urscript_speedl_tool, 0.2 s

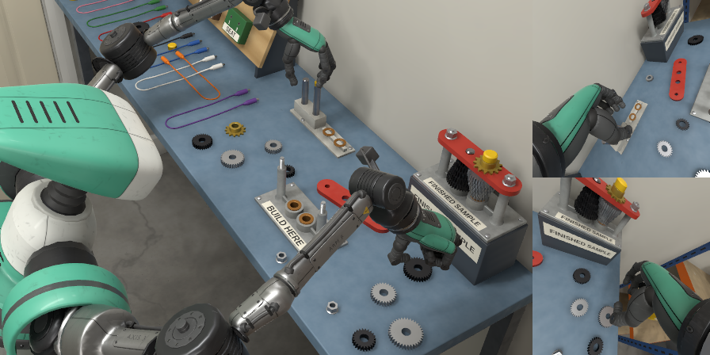R 258 867 750, -1 100 0, 98 1 18, 24, tips 17 20 107, 16 74 107, 6 44 74, -10 40 66, -21 39 60. L 90 830 1216, 2 100 -9, -100 3 7, 38, tips 15 -20 124, 21 -73 126, 4 -74 125, -12 -74 122, -28 -77 109. Base. Camera 1001, 0 67 74, 100 -1 0

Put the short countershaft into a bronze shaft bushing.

speedl(in_tool([0.000, 0.000, 0.000, 0.00, 0.00, 0.00]), a=5) # right
rq_move(191) # right
set_thumb([0.000, 0.000, 0.000]) # right
set_index([0.000, 0.000, 0.000]) # right
set_middle([0.000, 0.000, 0.000]) # right
set_ring([0.000, 0.000, 0.000]) # right
set_little([0.000, 0.000, 0.000]) # right
speedl(in_tool([-0.231, 0.013, 0.034, 0.05, -0.16, -0.06]), a=5) # left
rq_move(151) # left
set_thumb([0.000, 0.005, 0.002]) # left
set_index([0.000, 0.000, 0.000]) # left
set_middle([0.000, 0.000, 0.000]) # left
set_ring([0.000, 0.000, 0.000]) # left
set_little([0.000, 0.000, 0.000]) # left
set_base([0.000, 0.000, 0.00])
